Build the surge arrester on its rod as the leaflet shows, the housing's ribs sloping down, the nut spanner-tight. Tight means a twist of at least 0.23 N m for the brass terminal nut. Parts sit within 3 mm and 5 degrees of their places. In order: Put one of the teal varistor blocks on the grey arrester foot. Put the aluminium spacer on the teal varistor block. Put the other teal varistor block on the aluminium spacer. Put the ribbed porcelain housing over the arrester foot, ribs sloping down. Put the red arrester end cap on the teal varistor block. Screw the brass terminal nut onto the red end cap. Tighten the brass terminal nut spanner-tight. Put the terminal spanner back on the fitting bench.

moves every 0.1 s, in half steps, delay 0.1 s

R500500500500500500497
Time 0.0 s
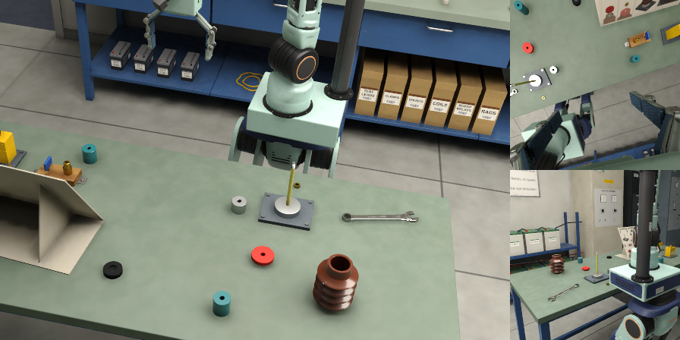C540 R464708612500600500403500524138e543637650

R494508500
R482520500500500500489
R466538498
R452554498500500500489
R440566500
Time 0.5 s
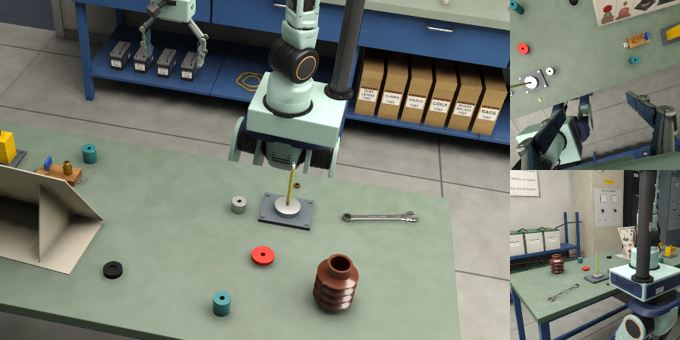C540 R459714611500600500403500524125e540637647

R434572500500500500488
R432574500
R432574498500500502488
R432574500
R430576499498500504489
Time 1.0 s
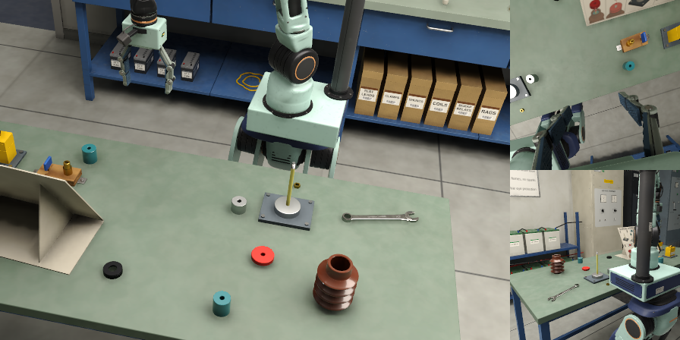C540 R441734611501600501403501524100e523639636

R430576499
R432574500500500502489
R432574498
R430574495500500502489
R430574497
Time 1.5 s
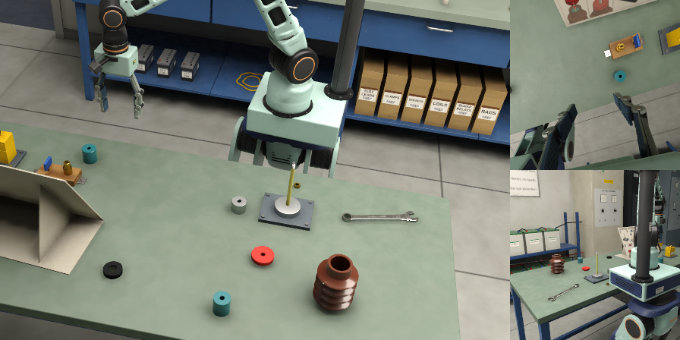C540 R422755611501600501403501524082e503648625

R432576498498500502490
R434572500
R438568498500500502495
R448556498500500504500
R462540498
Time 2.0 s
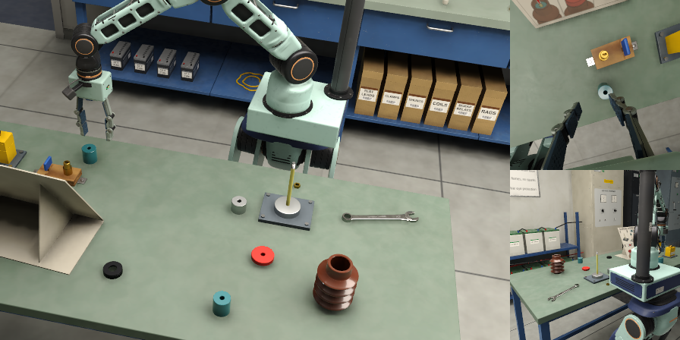C540 R405774610501600501403501524064e483662620

R478520500
R492508498
hold
hold
R498500500
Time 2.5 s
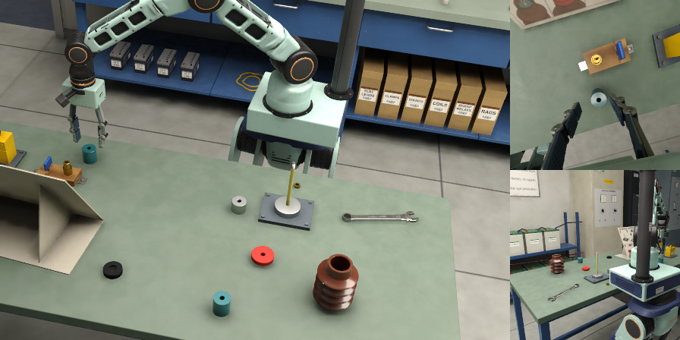C540 R401778610500600500403500524064e478667619

R494512506
R490526512
R492540510
R496548506
R498540502
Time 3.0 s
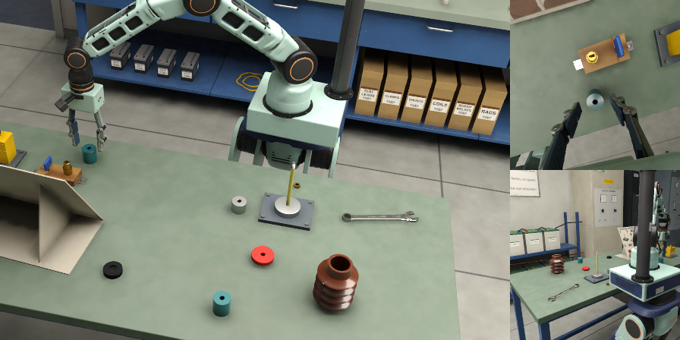C540 R399785612500600500403500524064e476670619

R500528500
R500512500
R500504500
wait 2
R500500500500500500463
hold
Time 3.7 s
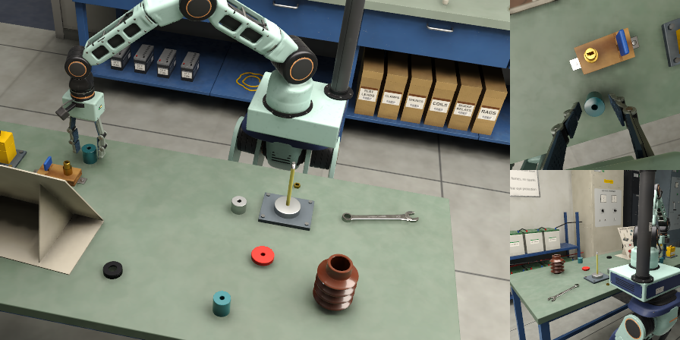C540 R399790612500600500403500524064e473673619

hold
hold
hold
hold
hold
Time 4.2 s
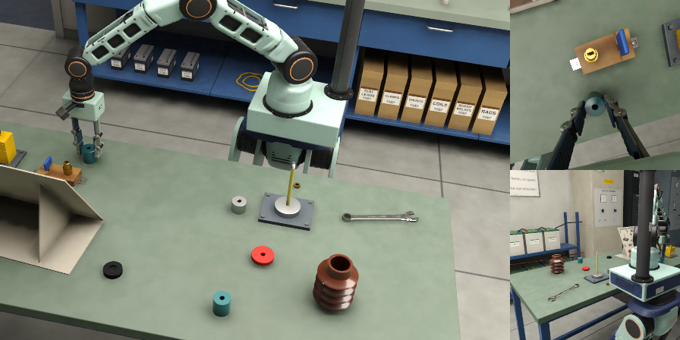C540 R399790612500600500403500524040e473673619

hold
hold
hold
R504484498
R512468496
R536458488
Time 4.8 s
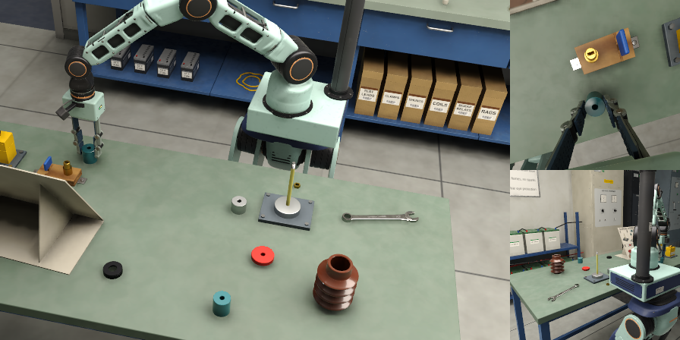C540 R400789612500600500403500524040e474672619

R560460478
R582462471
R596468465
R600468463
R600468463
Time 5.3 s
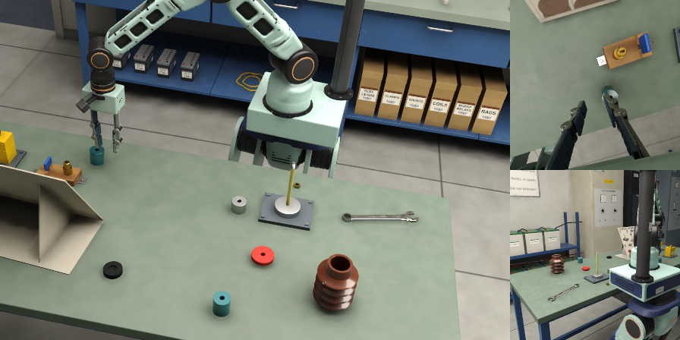C540 R417779606499600500403499524037e488658618

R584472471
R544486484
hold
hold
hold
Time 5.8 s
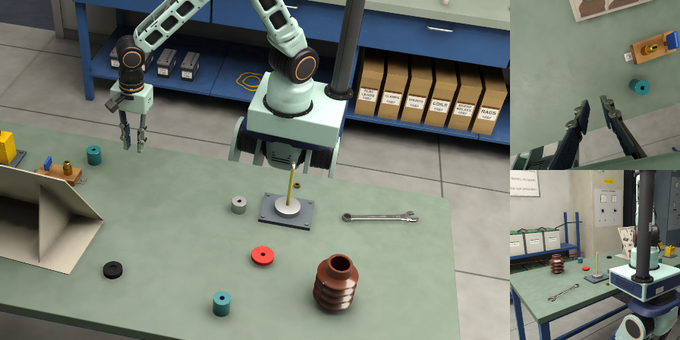C540 R433773600499600500403499524027e501650619

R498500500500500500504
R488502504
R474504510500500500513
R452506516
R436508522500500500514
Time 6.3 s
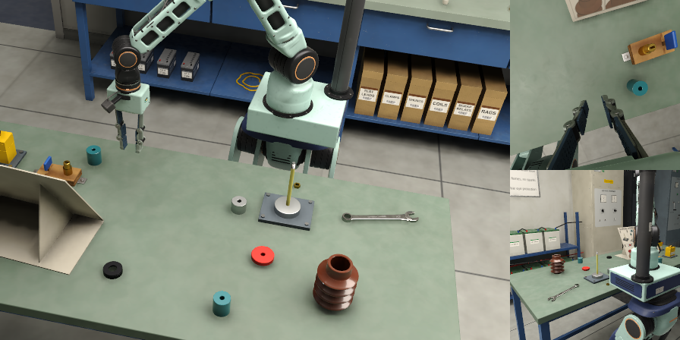C540 R431774601499600500403499524037e499651619

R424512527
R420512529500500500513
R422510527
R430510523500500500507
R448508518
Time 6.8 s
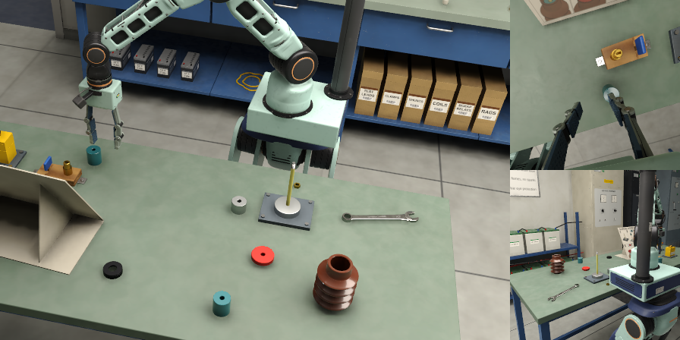C540 R411776608501600500403500524060e485661619

R466506512
R484502506
R494500502
hold
hold
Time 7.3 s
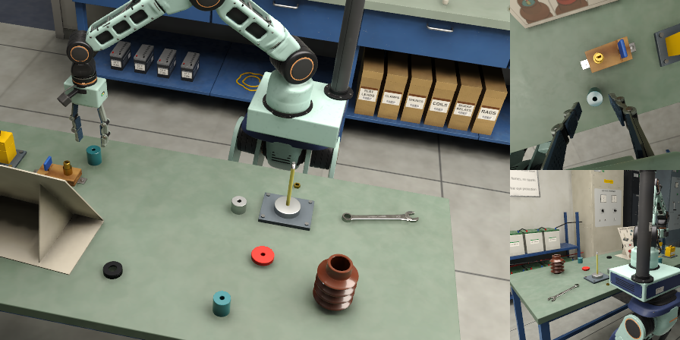C540 R402778610501600500403500524064e479666620

R502514502
R502532502
R502546500
R500550500498500502500
R500542500
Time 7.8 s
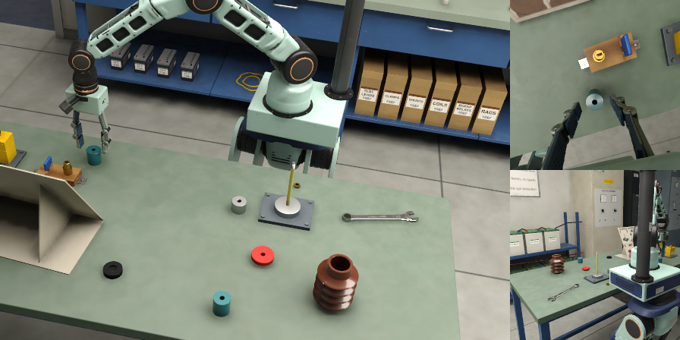C540 R403785611500600500403500524064e477668619

R502528500
R500512498
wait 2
R500500500
R500500500500500500463
hold
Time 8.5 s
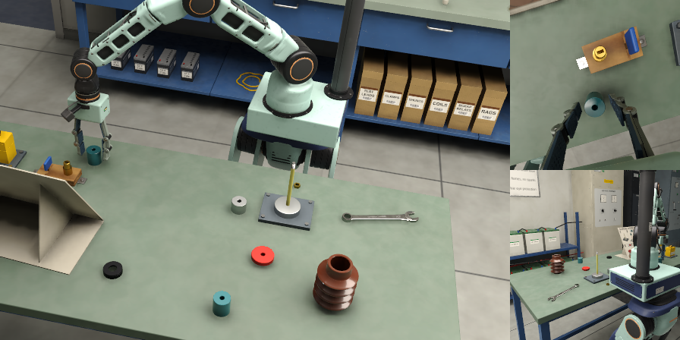C540 R403790611500600499403500524064e475671619

hold
hold
hold
hold
hold
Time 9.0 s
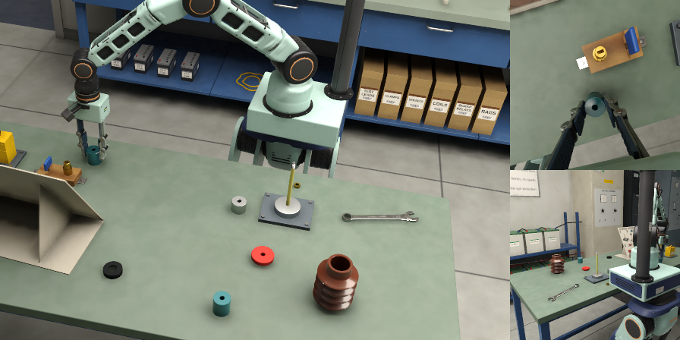C540 R403790611500600499403500524040e475671619

hold
hold
hold
Re502502490
Re504504480
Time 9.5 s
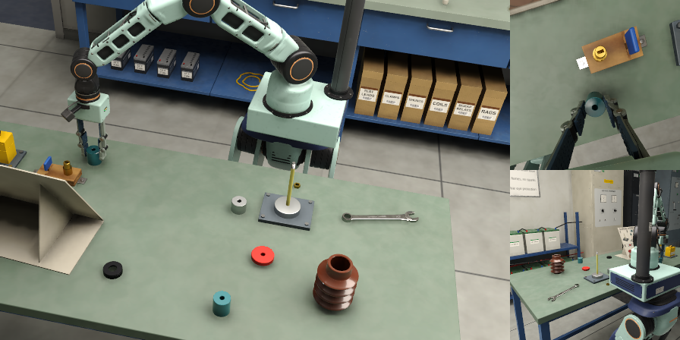C540 R403790611500600499403500524039e475671619

Re504506476
R502494498
R506480498
R516466494
R540460486
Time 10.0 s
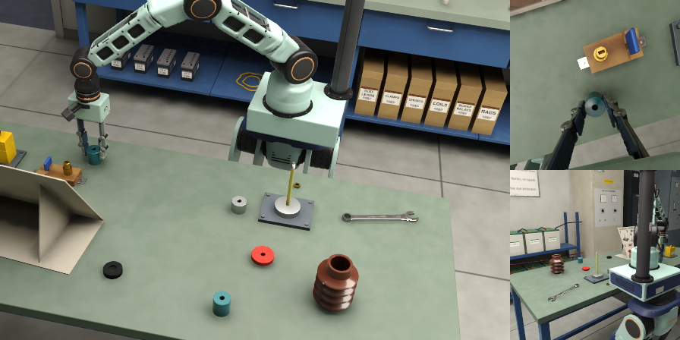C540 R403789610500600499403500524039e477670615

R564460476
R584462469
R596464467502500498500
R598464467
R598464467
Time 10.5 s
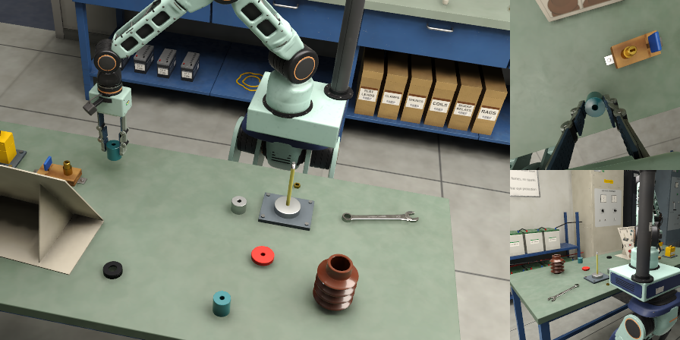C540 R421779604499600500403499524039e492657615

R598466465
R598466465
R598464465
R596464465
R598466465
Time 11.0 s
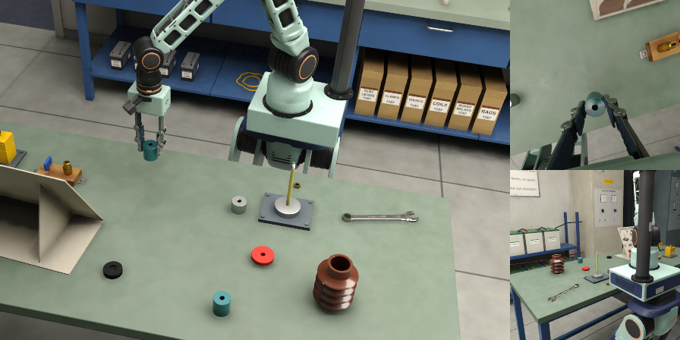C540 R448770595499600500403499524039e513645619

R596466465
R596464465
R596464465
R598466467
R598466465
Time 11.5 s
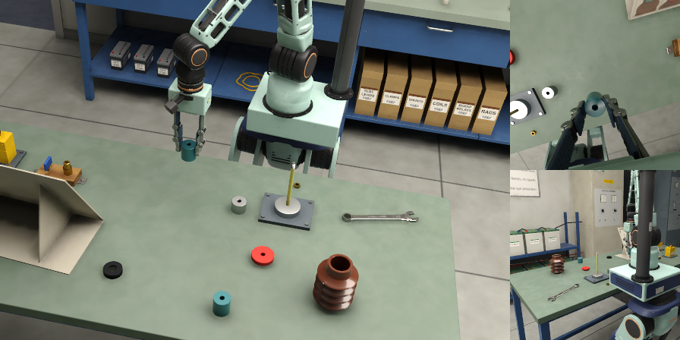C540 R475761585499600500403499524039e529639631

R596466465
R596466465
R598464465
R598464465
R598464465
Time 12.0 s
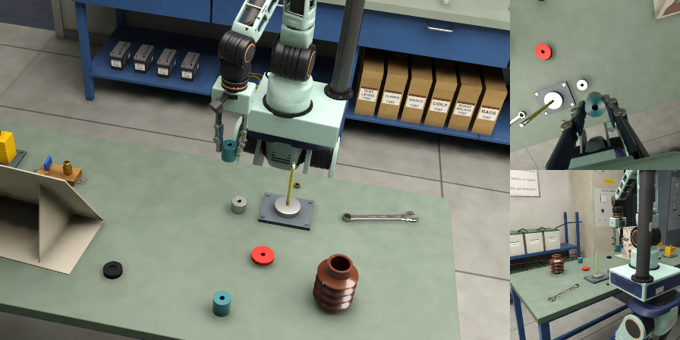C540 R501752576499600500403499524039e538637642

R596466465
R592468467
R582470471
R560478476
R538486484
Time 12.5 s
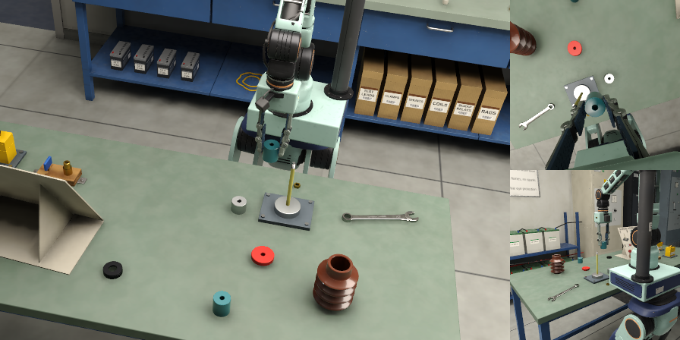C540 R527743567499600500403499524039e541637646

R516492492
R504496498
hold
hold
hold
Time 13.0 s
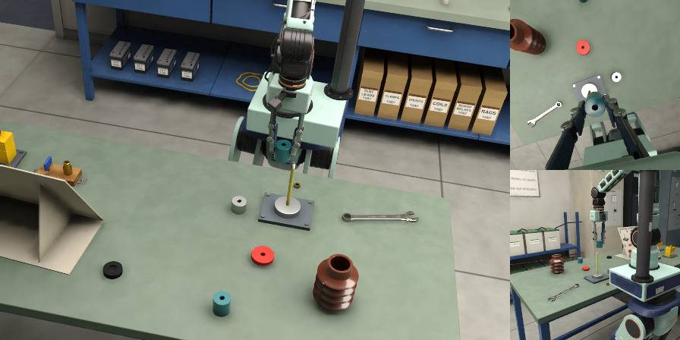C540 R532741565500600500403500524039e541637645

hold
Re490500502
hold
hold
R516502506e490500506
R534506510
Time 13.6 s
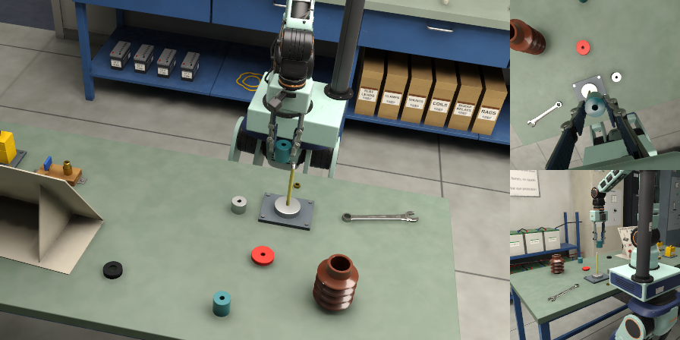C540 R532741565500600500403500525039e540637645

R540510512
R534512508
R522514506
R508516502
R502518500
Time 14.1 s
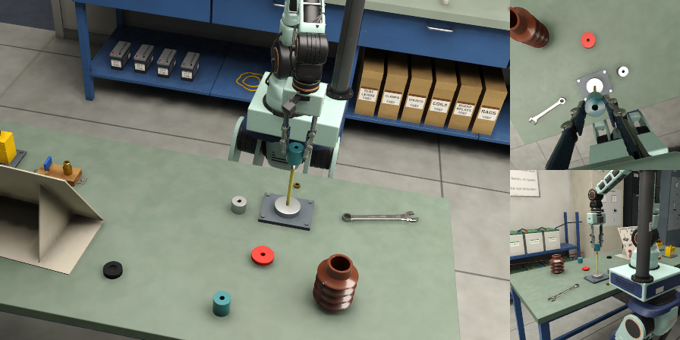C540 R540745567499600500403500524039e539637647

R500518500
hold
R500500500498500500500
hold
hold
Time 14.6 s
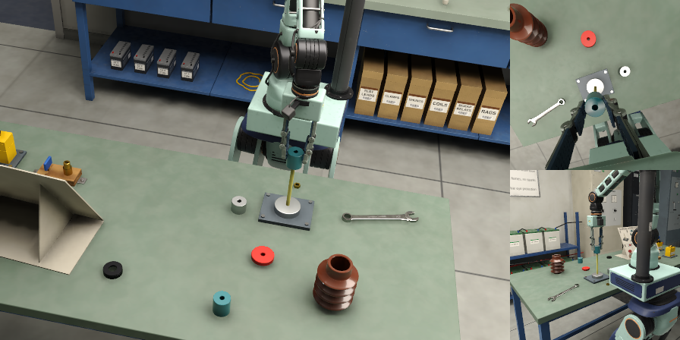C540 R540748567500600499403500524039e539637645

R500514500
R500534500
R500554500
R500564502
R500570500
